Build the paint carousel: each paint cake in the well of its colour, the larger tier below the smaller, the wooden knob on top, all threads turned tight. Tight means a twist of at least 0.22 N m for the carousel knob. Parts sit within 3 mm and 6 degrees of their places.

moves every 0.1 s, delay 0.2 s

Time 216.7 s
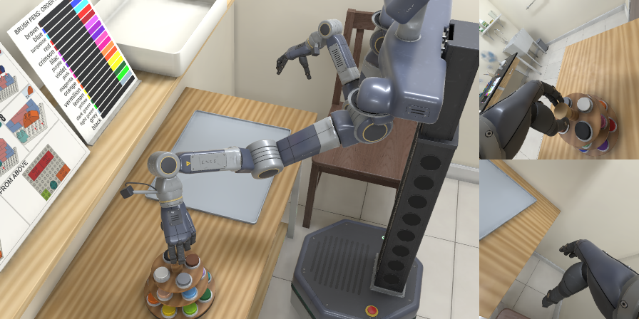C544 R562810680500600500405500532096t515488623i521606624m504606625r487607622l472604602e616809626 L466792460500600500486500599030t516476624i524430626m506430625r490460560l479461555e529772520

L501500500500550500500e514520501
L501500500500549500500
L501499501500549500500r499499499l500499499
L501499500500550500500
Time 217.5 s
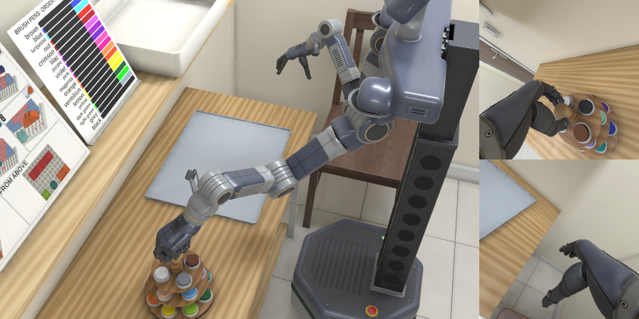C544 R562810680500600500405500532096t515488623i521606624m504606625r487607622l472604602e616809626 L466793460500600499595500531030t515476624i524431625m506431625r490458557l478459552e536781513

L501499500500549500500
L501499501500544500500
L501499501500538500500
L501499500500534500500
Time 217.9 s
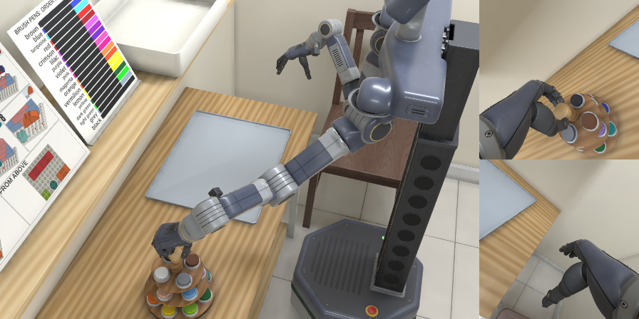C544 R562810680500600500405500532096t515488623i521606624m504606625r487607622l472604602e616809626 L466793460500600500586500450030t516477624i524431625m506431625r490458556l478458551e533767494

L501499500500521500500
L501499500500507500500
hold
hold
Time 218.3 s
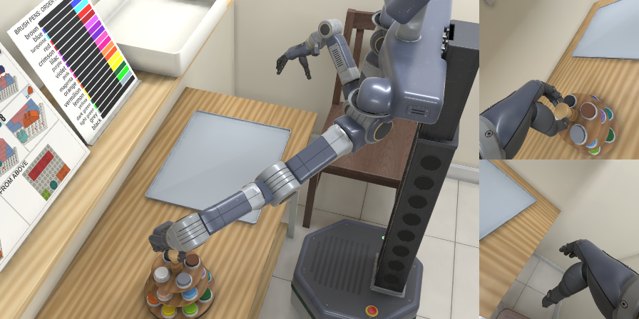C544 R562810680500600500405500532096t515488623i521606624m504606625r487607622l472604602e616809626 L466793460501600500560500420030t516477624i524431625m506431625r490458556l478458551e532756486

L501499501500498501500t499489498i500505499m500504499
L501499501500494501500t500496500i500502500m500502500
L501499501500482500500t500501500i500499500m500499500e497520519
L501499501500469500500t500502500i499498500m500498500
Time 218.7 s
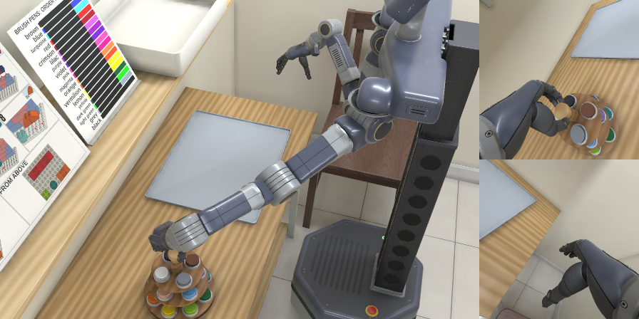C544 R562810680500600500405500532096t515488623i521606624m504606625r487607622l472604602e616809626 L466793460500600500562500421031t515477624i524431625m507431625r490458556l478458551e532759488

L502500501500461500500t501503500i499497500m500497500
L502500501500456499500t501503500i500496500m500496500
L501499501500453499500
L501498501499451500500t500501500i500497500m500497500r500500503l501502502
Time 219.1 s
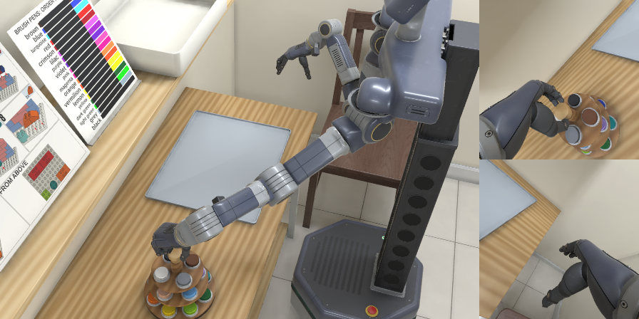C544 R562810680500600500405500532096t515488623i521606624m504606625r487607622l472604602e616809626 L466793460500600500592500460037t515480624i523428626m507428626r490458556l478458551e533773501

L501498501499451500500r500501504l500501503e504518535
L501498501500451500500r500502507l501502505
L501499501500451500500r500500504l500501503
L501499501499451500500r500500504l501502503
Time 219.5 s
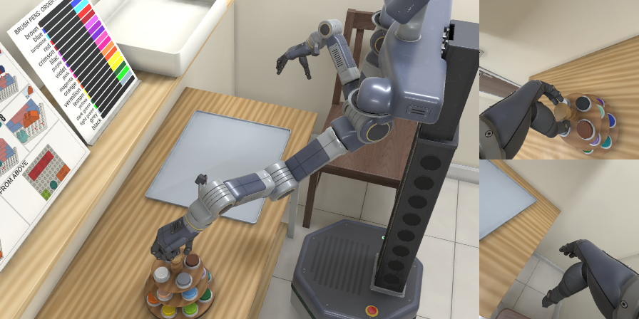C544 R562810680500600500405500532096t515488623i521606624m504606625r487607622l472604602e616809626 L466793460500600500597500524042t516482624i523425626m507425626r490458558l478459553e535780513

L500499501500451500500t499500500r500500502l501501503
L500499500500451500500r500500502
L500499500500451499500r500500502
L500499500500451499500l500500501e480468501
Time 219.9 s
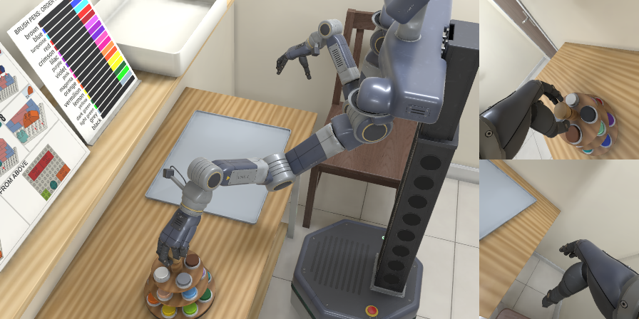C544 R562810680500600500405500532096t515488623i521606624m504606625r487607622l472604602e616809626 L466793460500600500555500584042t515482624i523425626m507424626r490459564l479461557e535781522

L501498500499454500500r500501501
L501498500499459500500
L501499499500462500500
L502499500500474500500
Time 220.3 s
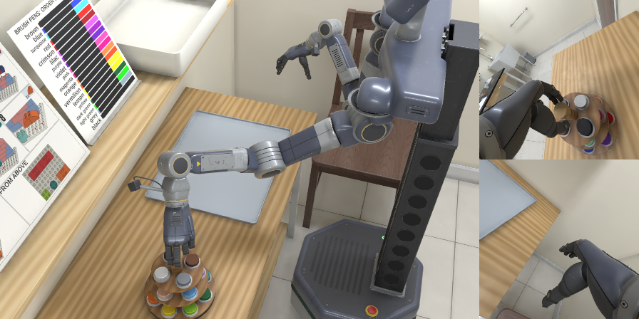C544 R562810680500600500405500532096t515488623i521606624m504606625r487607622l472604602e616809626 L465793461500600500485500599042t515482624i523425626m507424626r490459566l479461559e527769522

hold
hold
L501499501500500501500
L501499500
